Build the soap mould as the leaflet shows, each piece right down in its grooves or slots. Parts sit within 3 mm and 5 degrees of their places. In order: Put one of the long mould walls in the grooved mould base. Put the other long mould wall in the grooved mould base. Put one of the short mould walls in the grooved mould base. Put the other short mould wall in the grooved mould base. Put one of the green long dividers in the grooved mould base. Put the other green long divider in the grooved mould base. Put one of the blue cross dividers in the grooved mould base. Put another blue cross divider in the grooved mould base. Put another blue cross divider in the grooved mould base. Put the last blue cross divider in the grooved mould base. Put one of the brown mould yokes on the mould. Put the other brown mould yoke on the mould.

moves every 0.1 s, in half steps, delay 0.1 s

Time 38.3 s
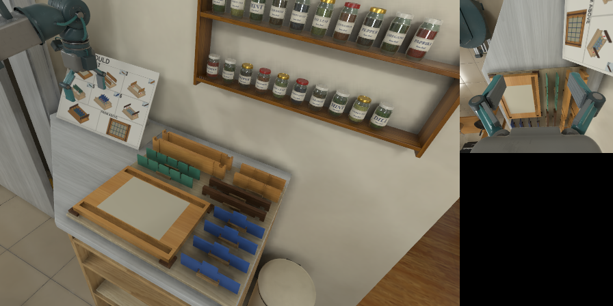C537 R405595433499600503546498589096e392546411

hold
R516504504498500498500
R539512508497500494460
R571520513493500489460
R599528518491498485460
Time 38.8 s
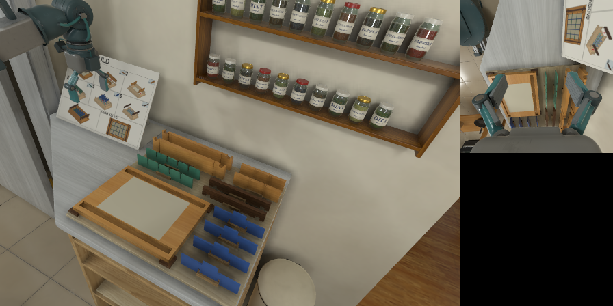C537 R408597433501600502546498589087e393546412

R616534521490498481460
R624540524488498479469
R628544524488498479500
R630546525488498477500
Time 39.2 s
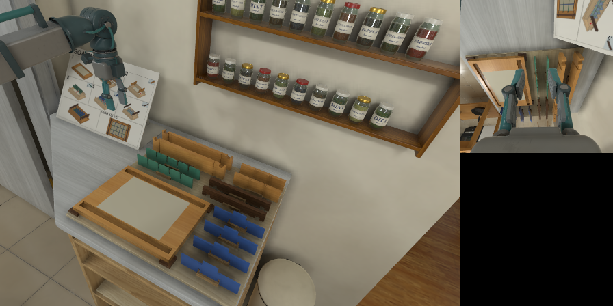C537 R427602437511599496545498589036e404550419

R628550524488498477500
R628552524488500477500
R626554524490498479500
R626558524490498479500
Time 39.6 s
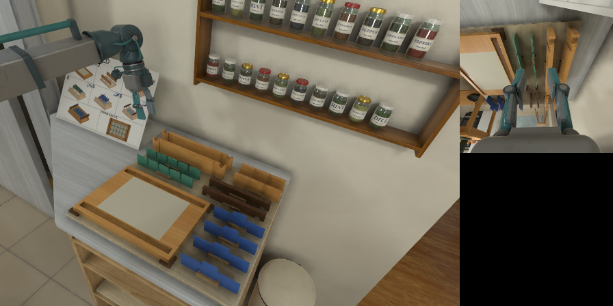C537 R451612442524596489544499590036e421560429

R624560524490498479500
R622562524490498479500
R618564523490498479500
R613564521490498481500
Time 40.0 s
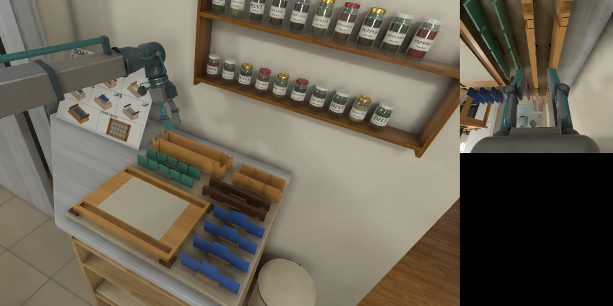C537 R469621445534593484543500590036e431568434

R599558518492498483500
R581548514493498485500
R553534509495500489500
R529518507
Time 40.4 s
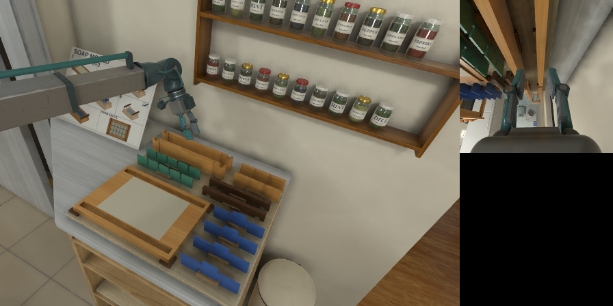C537 R486631448543588480542500591036e444581441

hold
hold
hold
R498502500
R498516500
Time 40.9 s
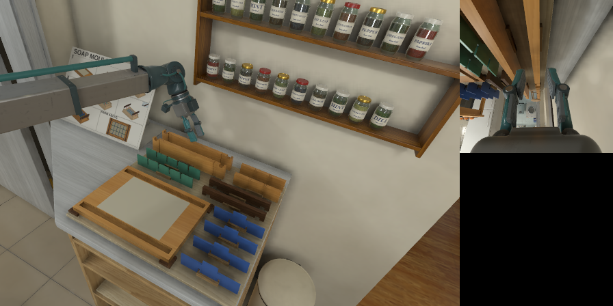C537 R487632449544587479542500591036e445582442

R500532500
R500548500
R500554500
R500546500
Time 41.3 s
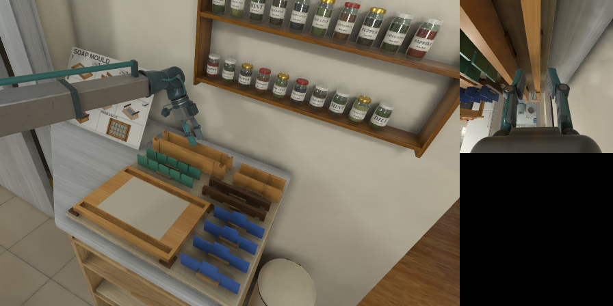C537 R487637449544587479542500591036e445586442

R500536500502498500500
R500522500
hold
R500502500500500500500
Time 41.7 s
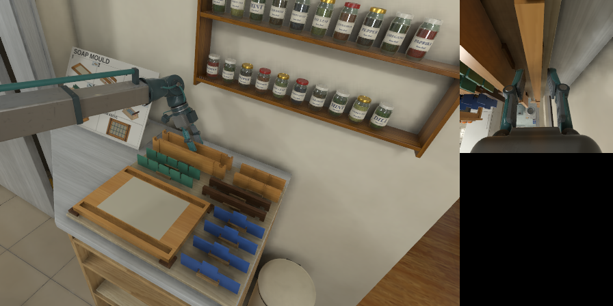C537 R487643449544587480542500591036e445591442

R500500500500500500464
hold
hold
hold
hold
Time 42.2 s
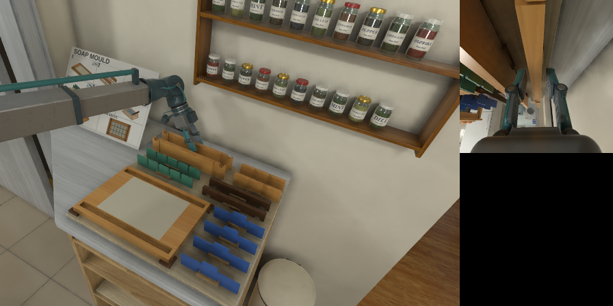C537 R487643448544587480542499591021e445592442

hold
hold
hold
R500476500
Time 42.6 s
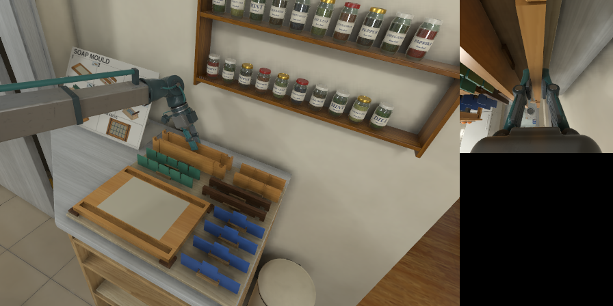C537 R487643449544587480542499591013e445592442

R498448496
R494418483
R485402464
R474406437
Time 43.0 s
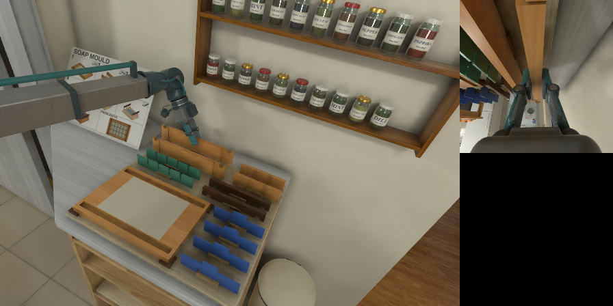C537 R486632446544588480542499591013e444582439

R464420412
R456442393
R453464383
R449482379
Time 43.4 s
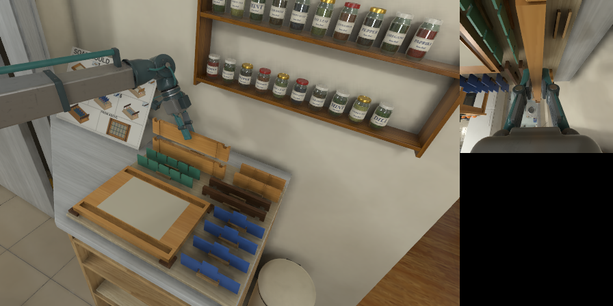C537 R480621430544588481542499591013e437573424

R450498377
R450514377
R451528381
R456548395
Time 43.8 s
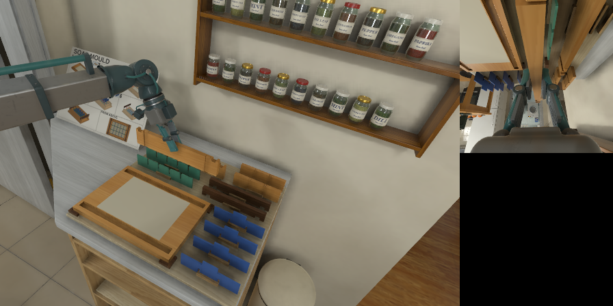C537 R472622410544588481541499591013e428574404

R464564412
R476570441
R485566466
R493544485
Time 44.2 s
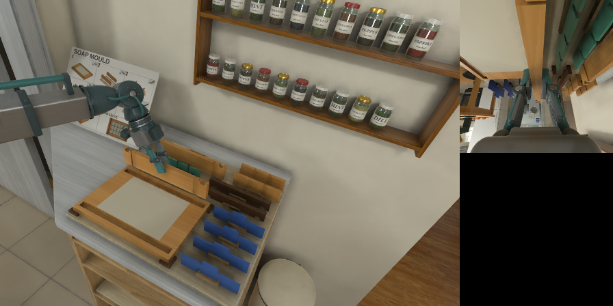C537 R467632399544587480542499591013e423581395

hold
hold
hold
hold
R498506500
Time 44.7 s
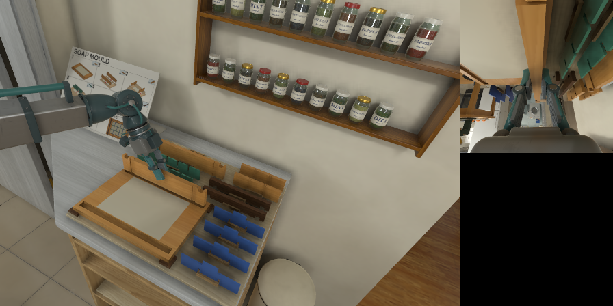C537 R467636398544587480542499591013e423586393

R498510500
R498516500
R500516500
R500516500
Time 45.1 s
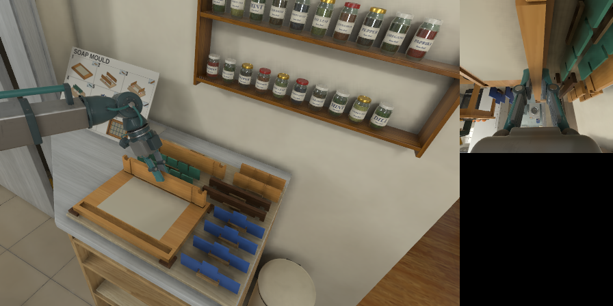C537 R467638398544587480542500591013e422588393

R500512500
R500508500
hold
hold
R500504500500500500522
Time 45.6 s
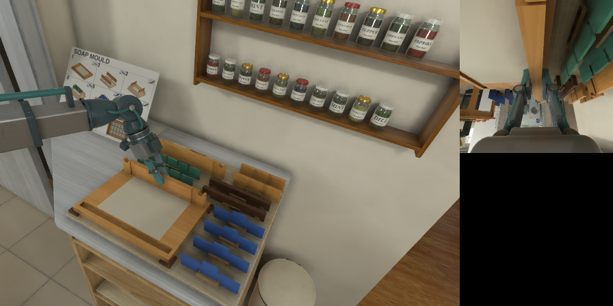C537 R467640398544587480542499591013e422589393

hold
hold
hold
hold
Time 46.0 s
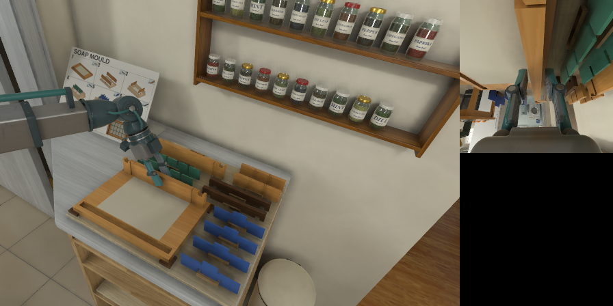C537 R467640398544587480542499591036e422589393

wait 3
R500476500
R502454504500500502500
R509436527503500510500
R523436554508500519500
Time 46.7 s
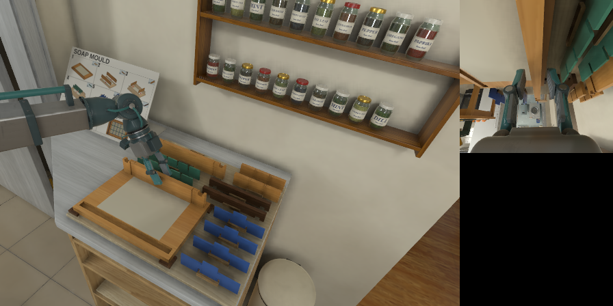C537 R467636398544588480542499591036e423584394

R536450584513500529500
R544468603517500536500
R547484613518500540500
R549496617520500542500
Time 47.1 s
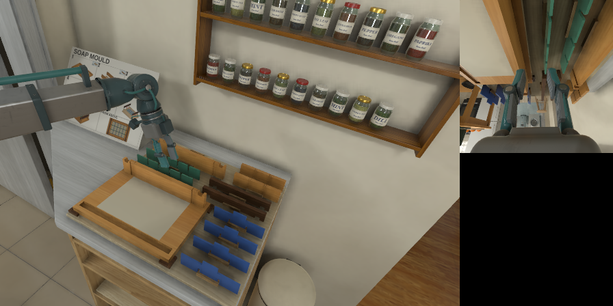C537 R472628411529595487542500591036e439575405

R547508613520500540500
R542518603518500538500
R533528579513500529500
R523534554510500519500
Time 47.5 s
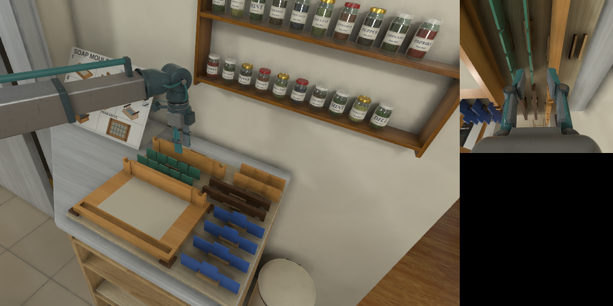C537 R479629428509600496542500591036e454574415

R511526529505500511500
hold
hold
hold
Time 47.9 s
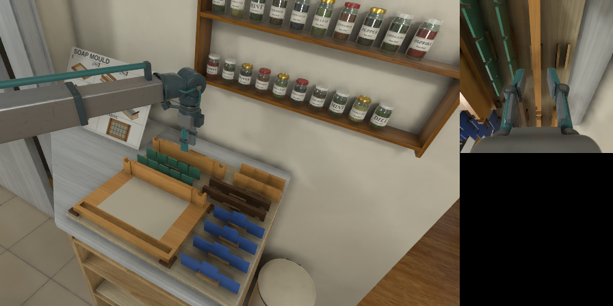C537 R482633435500600500542500591036e462577420

hold
R502526500
R502548500
R502560500
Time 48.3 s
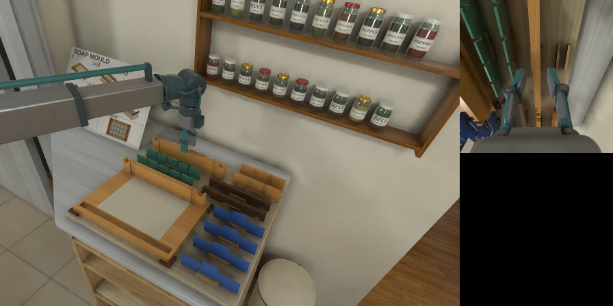C537 R482635435500600500542500591036e462578420

R500552500
R500534500
hold
hold
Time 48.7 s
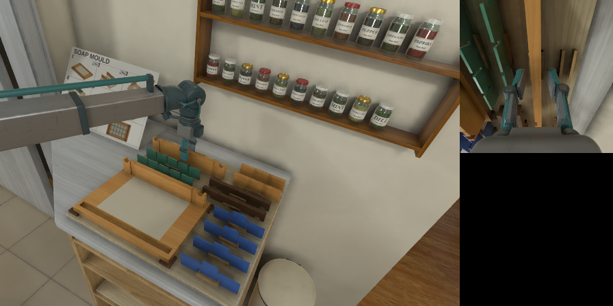C537 R482644435500600500542500591036e462586420

R500500500500500500464
hold
hold
hold
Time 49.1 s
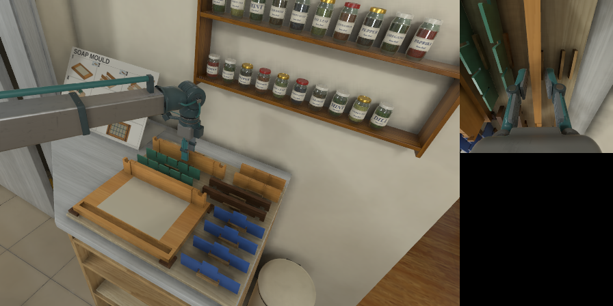C537 R482644435500600500542500591016e462586420

hold
hold
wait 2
R500474500
R498444496500494500500
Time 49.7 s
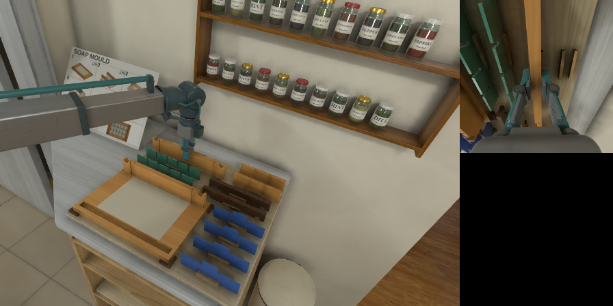C537 R482644435500600500542500591013e462586420

R490414479500476500500
R482402460500456500500
R475414443500436500500
R472432435500424500500
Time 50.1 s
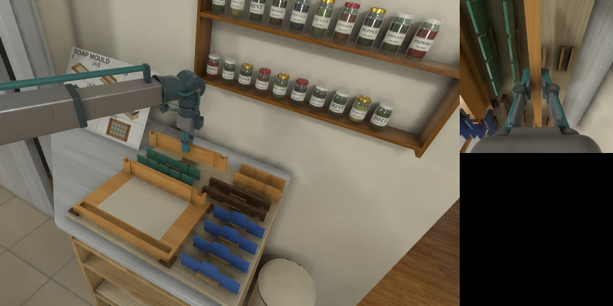C537 R481632432500600500532500595013e461576417

R471450431500418500500
R471464429500418500500
R471472429500418500500
R469480429500416500500
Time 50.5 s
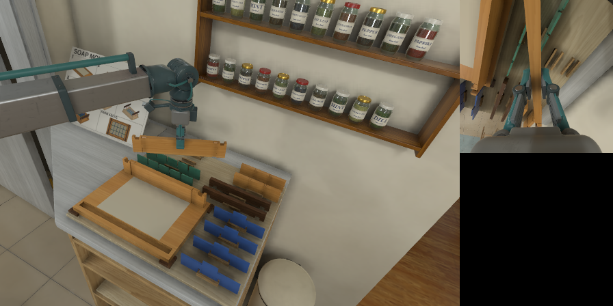C537 R476622420500600501482499598013e455567403

R469486429500416500500
R469488429500416500500
R469490429498416500500
R471492429498416500500
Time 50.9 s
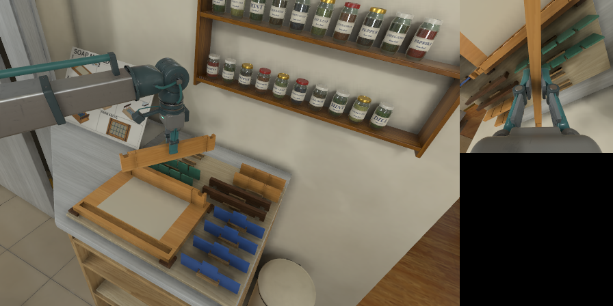C537 R471620409500600501443499582013e451566395

R471496429498416500500
R471498429500416500500
R469500431500416500500
R469500429500416500500
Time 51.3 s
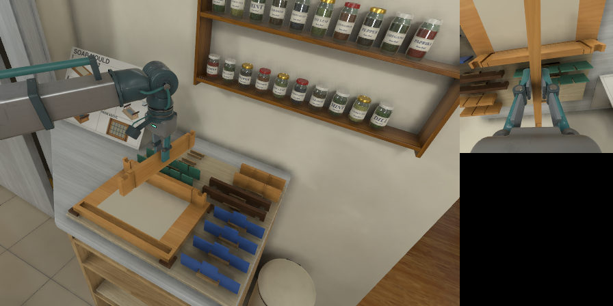C537 R466619398500600500411500546013e445565384

R469502429500416500500
R469504429500416500500
R469508429500416500500
R469510429498416500500
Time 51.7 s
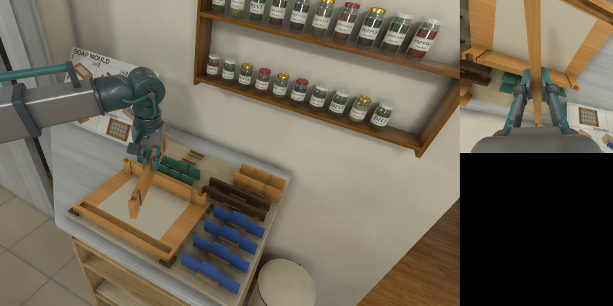C537 R461620384500600501400500493013e438566371

R471512429498416498500
R471516429500416498500
R469522429500416500500
R469530429500418500500
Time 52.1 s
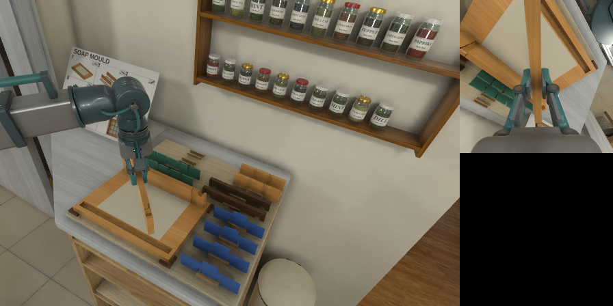C537 R456622372500600501415501447013e432568360

R471542431498420500500
R472556435498424500500
R479566452500442500500
R485564468500462500500
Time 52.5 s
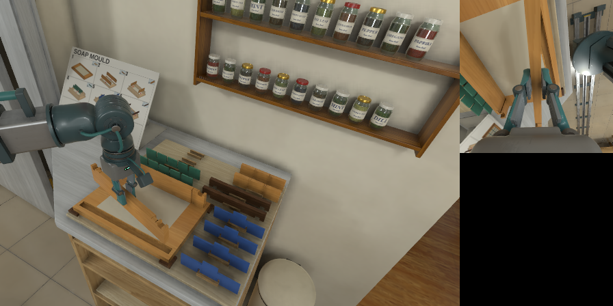C537 R451630361500600500447500415013e427576351

R494546483500480500500
hold
hold
hold
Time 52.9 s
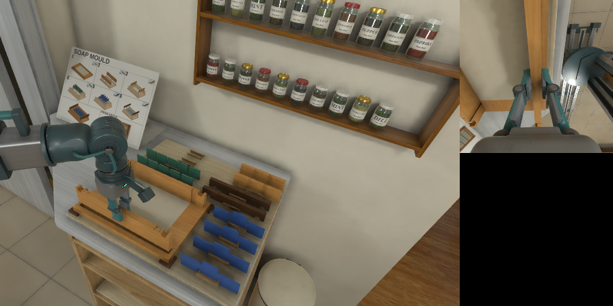C537 R450637358500600500458500409013e426580349

hold
R498504502
R498508502
R498514502
R500516502
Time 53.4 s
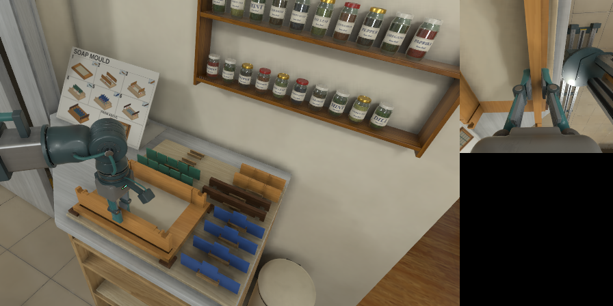C537 R449638358500600500458500409013e426581349

R500516502
R500512500
R500508500
hold
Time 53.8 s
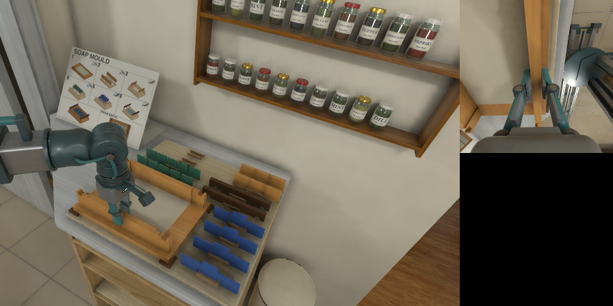C537 R449641358500600500458500409013e426583349

hold
R500502500500500500522
hold
hold
hold
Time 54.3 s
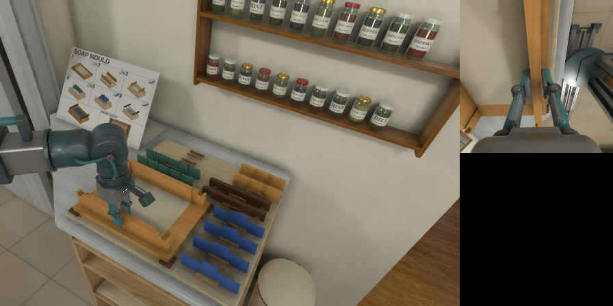C537 R449641358500600500458500409028e426584349

hold
hold
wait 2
R500476500
R508452505
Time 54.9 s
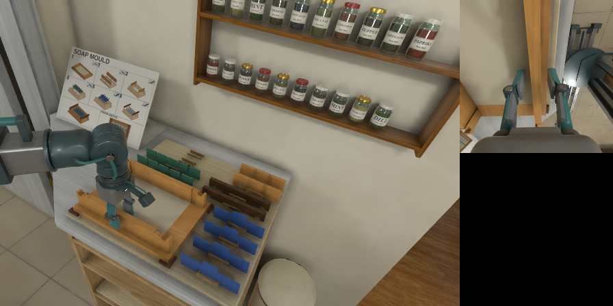C537 R449641358500600500458500409036e426584349

R534438521
R566442541502500498500
R595458557
R610470567
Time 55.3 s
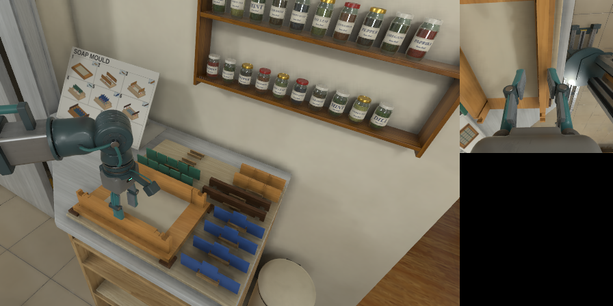C537 R456632362501600501458501409036e435575354

R616480571
R620488572
R620492572502500498500
R620494572
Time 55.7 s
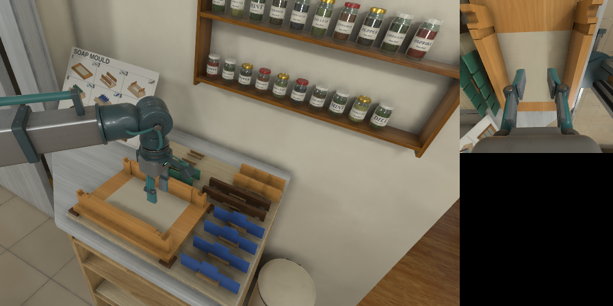C537 R472628373501600501458501409036e449573362

R620496572
R620498572502500498500
R620500572
R619500574
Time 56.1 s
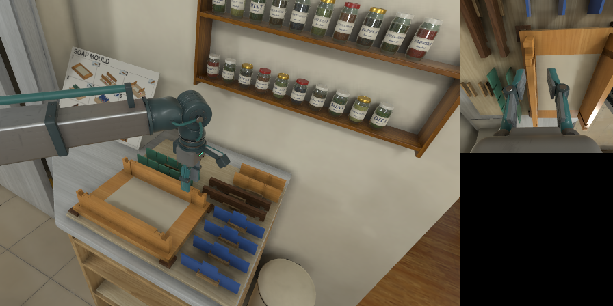C537 R495627386501600502458502409036e474572376

R619500574502500498500
R619502574
R620504572502500498500
R620506572
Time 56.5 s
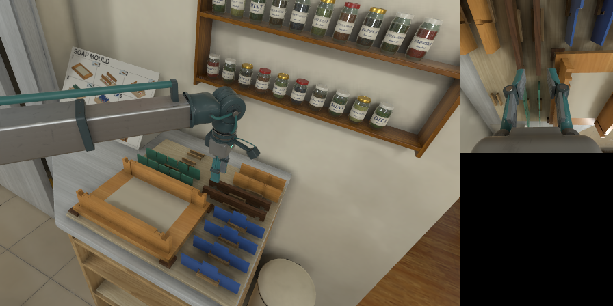C537 R515628398502600503458503409036e493572388

R620508572502500498500
R618512572
R614518569502500498500
R606524565
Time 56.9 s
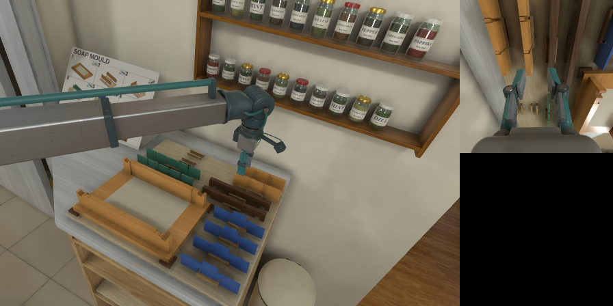C537 R532629409502600504458504409036e508573396

R585532552
R561534538502500500500
R532526521
hold
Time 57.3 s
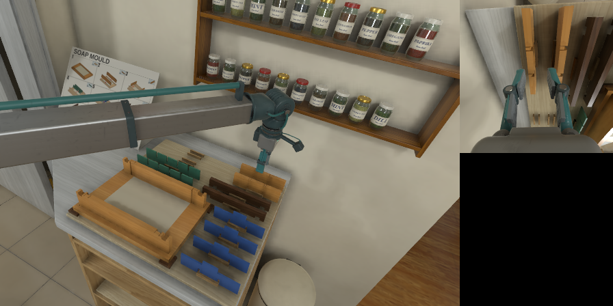C537 R548634419502600504458505409036e525578406

R504504502
hold
hold
R500526498
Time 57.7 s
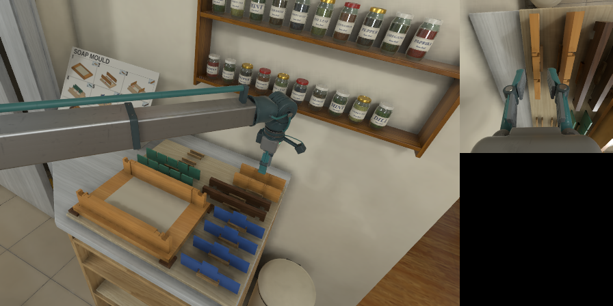C537 R549635419502600505458505409036e525579406

R500548498
R502560498
R502552500500500498500
R500534500
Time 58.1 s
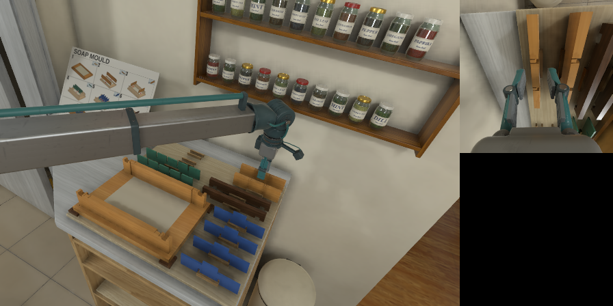C537 R549643419502600505458505409036e525586406

hold
hold
R500502500500500500464
hold
hold
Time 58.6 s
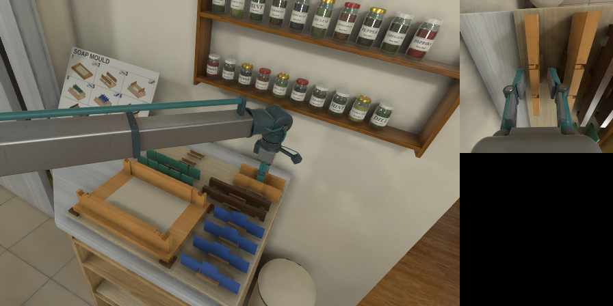C537 R549645419503600505458506409036e525588406

hold
hold
hold
hold
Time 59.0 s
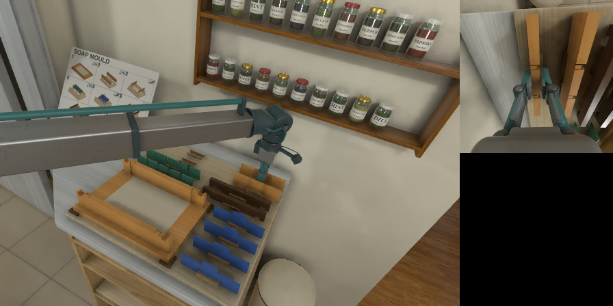C537 R549646419503600505458506409012e525588406

hold
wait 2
R498472500
R494444495500504500500
R476416480500516500500
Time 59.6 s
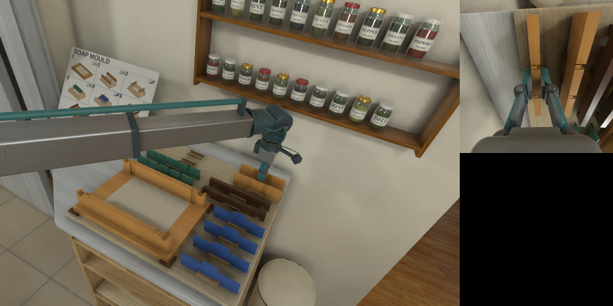C537 R549645419503600505458506409011e525587406

R454406461500532500500
R427416441500550502500
R409432425498562502500
R398454416498570504500
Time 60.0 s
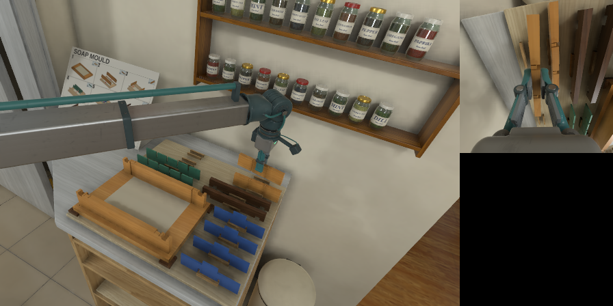C537 R541629412504600504441506419011e514572398

R392470409498576504500
R390482407498578502500
R386490407498578502500
R386496407500578504500
